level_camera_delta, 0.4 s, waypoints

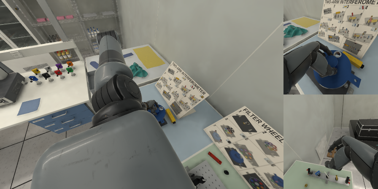R 516 361 -527, 60 77 22, 33 1 -95, 19, tips 17 22 123, 26 71 125, 6 44 75, -13 40 66. L 109 643 340, 50 85 -16, -18 -8 -98, 25, tips 17 -17 123, 26 -73 125, 6 -45 63, -14 -43 57. Base. Head 66 53. Camera 759, 0 79 61, 100 0 0

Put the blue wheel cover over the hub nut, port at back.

R500500500500500500501t500499500i500500500m500500500r500500500 L492504501504500504486t506469492i498531489m500500500r500501500 B500500500
